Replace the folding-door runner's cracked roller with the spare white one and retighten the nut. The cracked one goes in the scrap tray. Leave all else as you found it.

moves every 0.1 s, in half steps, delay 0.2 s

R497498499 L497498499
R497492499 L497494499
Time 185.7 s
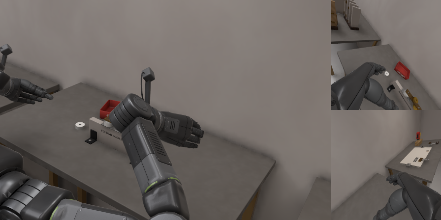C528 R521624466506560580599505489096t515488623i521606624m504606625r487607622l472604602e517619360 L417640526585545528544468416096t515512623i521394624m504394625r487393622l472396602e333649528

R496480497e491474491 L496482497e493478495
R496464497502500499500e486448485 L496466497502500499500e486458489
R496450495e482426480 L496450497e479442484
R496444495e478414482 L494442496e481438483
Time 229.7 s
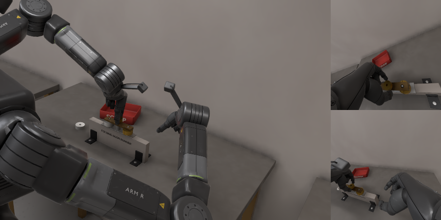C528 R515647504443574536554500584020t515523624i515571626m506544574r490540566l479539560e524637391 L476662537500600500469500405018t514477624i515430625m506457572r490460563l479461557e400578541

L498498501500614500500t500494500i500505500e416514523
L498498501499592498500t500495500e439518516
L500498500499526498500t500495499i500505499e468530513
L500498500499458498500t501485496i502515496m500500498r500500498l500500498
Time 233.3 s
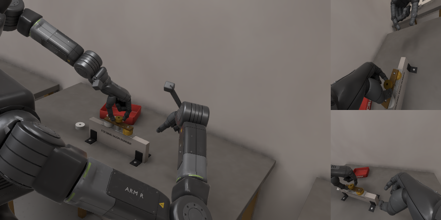C528 R515647504444574536554500584020t515523624i515571626m506544574r490540566l479539560e524637391 L476662537500600500403500474010t515471624i515435625m507456573r490460565l479461559e382580546

L499496498500496500500t502476492i504525491m500500497r500500497l501500497
L499498498500482500500t502479493i503521492m500500497l500500498
L498498496500466500500t504482494i498519493m500500497r500500497l500500498
L497498499500452500500t504483495i503517495m500500497l500500498
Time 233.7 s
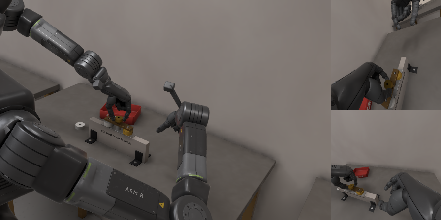C528 R515647504444574536554500584020t515523624i515571626m506544574r490540566l479539560e524637391 L476662537500600500404500472010t513471624i516436625m507456569r490460561l479460555e383580546

L497498499500444500500t504485495i503516495m500500497r500499497l500499498
L497498499500440500500t503486496i502515495m500500497l500499498
L499498498500438500500i502514495
L499498498500438500500t503487497i502514496m500499498r500499499l500499499
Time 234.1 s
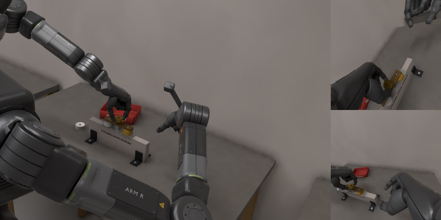C528 R515647504444574536554500584020t515523624i515571626m506544574r490540566l479539560e524637391 L476662537500600500417500444010t515471624i516436625m507456565r490460558l479460553e387582546

L499496498502438499500i502513496l500499499
L499498498500438500500
L499498498500440500500r499499499
L499498498500440500500
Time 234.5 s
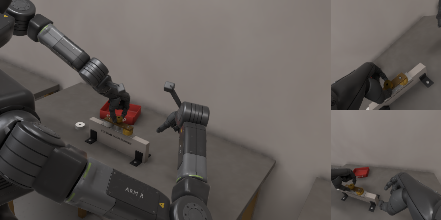C528 R515647504444574536554500584020t515523624i515571626m506544574r490540566l479539560e524637391 L476662537501600500447500415011t515472624i515436625m507455563r490459557l478459551e396583544

L499496498501440502500
L499498498501438502500
L499498498500440500500e550506478
L499498498500438500500
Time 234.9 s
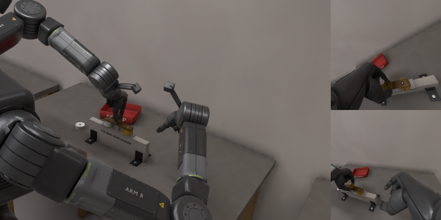C528 R515647504444574536554500584020t515523624i515571626m506544574r490540566l479539560e524637391 L476662537500600500483500401011t515472624i515436625m507455563r490458556l478458551e405584540

L500496500500440500500
L500498500500438500500
L500498500500440500500
L500498500500440500500
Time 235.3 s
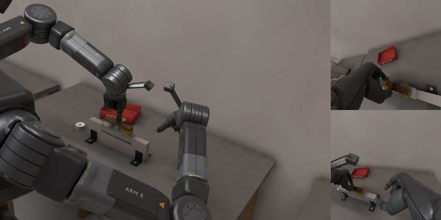C528 R515647504444574536554500584020t515523624i515571626m506544574r490540566l479539560e524637391 L476662537500600500523500403011t515472624i515436625m507455563r490458556l478458551e413586536

L500496500500440500500
L500496500502438499500
L500498500501438497500
L500498500499438498500
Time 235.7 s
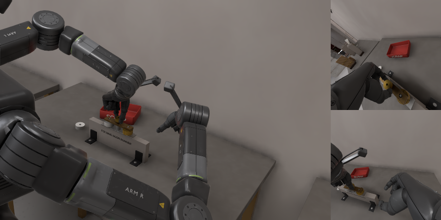C528 R515647504444574536554500584020t515523624i515571626m506544574r490540566l479539560e524637391 L476662537499600500559500419011t515471624i515436625m507455563r490458556l478458551e420590533

L498498501499440498500e526508481
L498498501500440500500e529502477
L498496501500440500500
L498496501500444500500i502512496r500499500
